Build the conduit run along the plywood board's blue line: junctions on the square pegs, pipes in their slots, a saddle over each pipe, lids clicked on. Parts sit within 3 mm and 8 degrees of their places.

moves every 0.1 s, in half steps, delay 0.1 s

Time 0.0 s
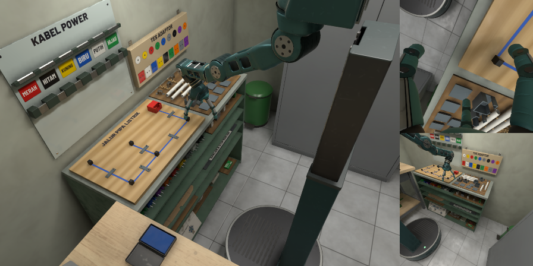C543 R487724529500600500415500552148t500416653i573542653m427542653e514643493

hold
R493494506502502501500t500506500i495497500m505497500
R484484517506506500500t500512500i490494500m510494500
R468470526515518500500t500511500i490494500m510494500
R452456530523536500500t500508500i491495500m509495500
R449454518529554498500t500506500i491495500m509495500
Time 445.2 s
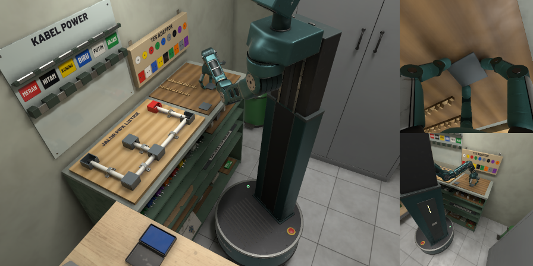C543 R501736604500600500495500400060t500461652i531518652m466520652e524701529

hold
Rm512493497
R500498500
R500482500
R499462498499498498500
R500438492
R498420484500498500500
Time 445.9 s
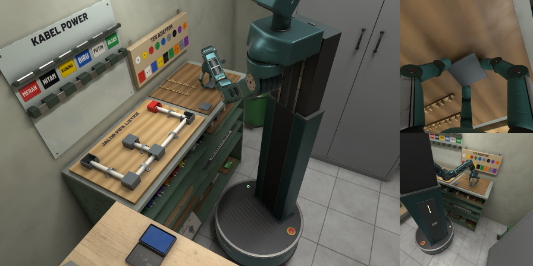C543 R501733604500600500495500400060t500461652i531518652m466520652e524700530

R493418460501494502500
R491428436501492502500
R488458420498492501500
R489484416498492501500
R490500428498492501500i492495498m511492497
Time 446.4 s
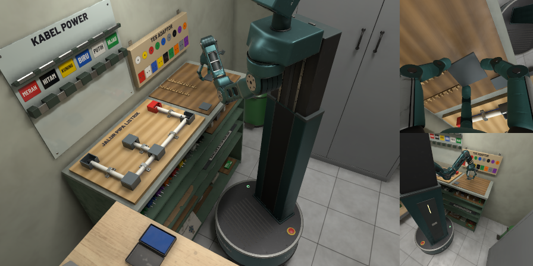C543 R499714592499600501500501400060t500461652i531518652m466520652e521700529

R492502450m511492497
R497502474m511492497
Rm511492497
R500502500498498501500m511492497
Rm511492497
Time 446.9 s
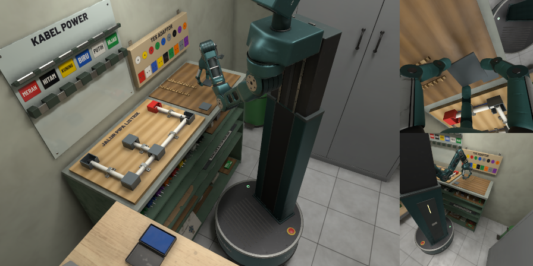C543 R497714580499600500504501400060t500462652i531518652m466520652e520705523

R500500500m511492497
Rm511492497
Ri492495498m511491497 B500500505
Rm511491497 B500500514
Rm511491497 B500500525
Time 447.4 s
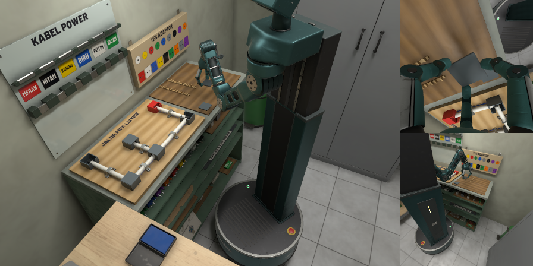C543 R496714580499600500505500400060t500461652i531518652m466520652e520705523

Rm511491497 B500500535
R499500498m511491497 B500500544
Rm511491497 B500500553
R499500498m511491497 B500500560
Ri492495498m511491497 B500500567
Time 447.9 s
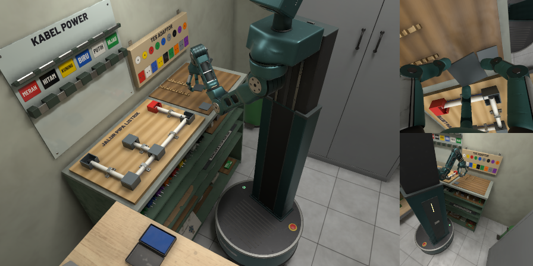C543 R482714568499600499521500402060t500461652i531518652m466520652e515705516

R499498498i492495498m511491497 B500500572
R499498498i492495498m510491497 B500500577
Ri492495498m510491497 B500500579
R499500498i492495498m510491497 B500500581
Ri492495498m510491497 B500500582
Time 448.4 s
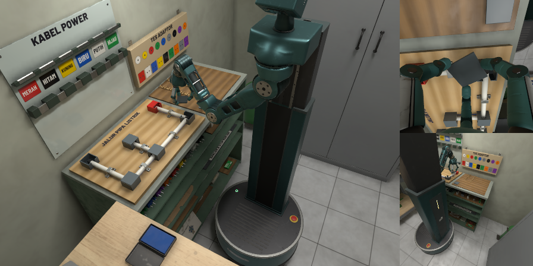C543 R462714541499600499547500412060t500461652i531518652m466520652e508705501

Ri492495498m510490497 B500500582
Ri492495498m510490497 B500500580
Ri492495498m510490496 B500500577
Ri492495498m510490496 B500500572
Ri493495498m510490497 B500500566
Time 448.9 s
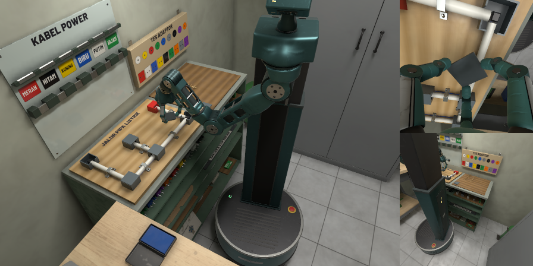C543 R449714508499600499570500429060t500461652i531518652m466520652e504705483

R501500502i493495498m510490497 B500500559
Ri493494498m510490497 B500500551
Ri493494498m510490497 B500500543
Ri493494498m510490497 B500500534
Ri493494498m510490497 B500500524
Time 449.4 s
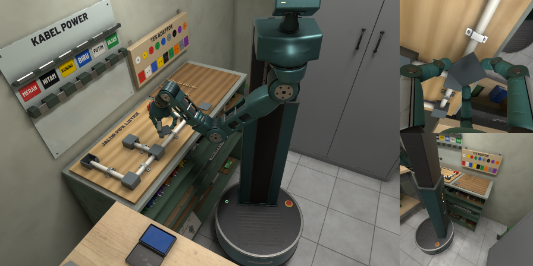C543 R446714485499600499583500444060t500461652i531518652m466520652e505705471

R501500502i493495498m510490497 B500500513
Ri493495498m510490497 B501500503
Ri493494498m510490497 B503500493
Ri493494498m510490497 B507500483
R500500500i493495498m510490497 B512500472
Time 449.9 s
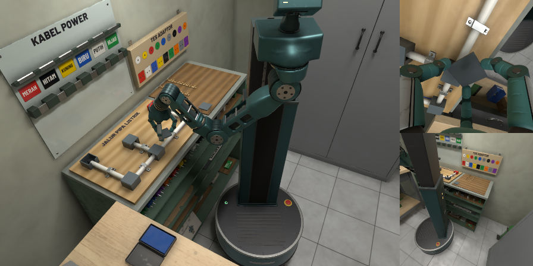C543 R446714482499600499584500446060t500461652i531518652m466520652e506705468

R500500500i493495498m510490497 B517499463
Ri493495498m510490497 B520499454
Ri493495498m510490497 B524499447
R500498500500502500500i493495498m510490497 B527499440
Ri493495498m510490497 B530498433
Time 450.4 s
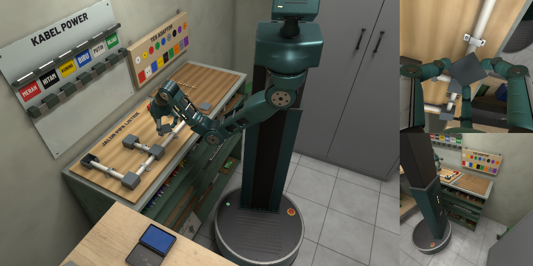C543 R446714491499600499575500433060t500461652i531518652m466520652e504705467

R500500500i493495498m510490497 B533498427
Ri494495498m510490497 B535498423
Rt500510498i494495498m510490496 B536497421
Ri494495498m510490496 B537497418
Ri494494498m510490497 B537497418
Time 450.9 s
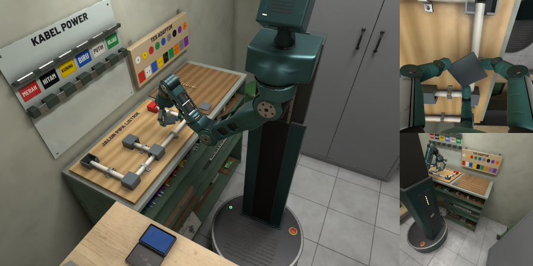C543 R451714506499600499552500415060t500461652i532518652m466520652e499705467

Ri494494498m510490497 B537497419
Ri494494498m510490497 B536497420
Ri494494498m510489496 B535497424
Ri494494498m510489496 B533497427
Ri494494498m510489496 B531498433
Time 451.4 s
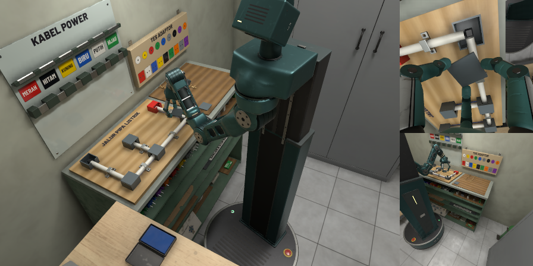C543 R460714520499600499525500403060t500461652i532518652m466520652e495705469

Ri494494498m510489497 B528498440
Ri494494498m509489497 B524498446
Ri494494498m509489497 B521498453
Ri494494498m510489496 B517499463
R500500500i494494498m510489496 B513499473
